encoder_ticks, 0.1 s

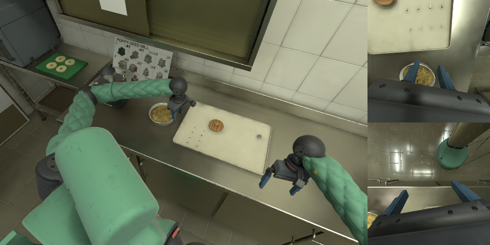R joints 105 79 -92 133 -65 107 -145, 469 -388 270, -29 0 -96, -36 92 11, 110. L joints 66 45 -62 120 -100 107 -30, 658 166 148, 0 0 -100, -99 16 0, 45. Torso joints 668. Base. Camera 35 -197 999, 55 28 -79, 51 -86 5
3243,2951,1000,3559,1307,3264,395,110,2799,2560,1344,3415,909,3267,1711,45,668,0,0,2048

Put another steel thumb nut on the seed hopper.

3244,2951,1001,3560,1308,3264,395,110,2896,2503,1223,3356,929,3199,1840,45,666,0,0,2049
